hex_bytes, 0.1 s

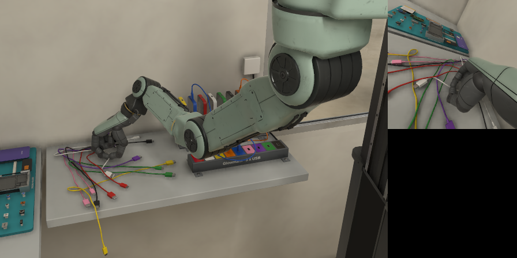R -274 752 1211, -2 99 -12, -98 0 18, 0, tips 22 47 129, 25 63 131, 8 54 76, -14 51 67. Camera 1612, 0 47 88, 100 1 0

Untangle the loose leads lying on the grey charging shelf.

800800800800800800FFF800800800800800800800800800800800800
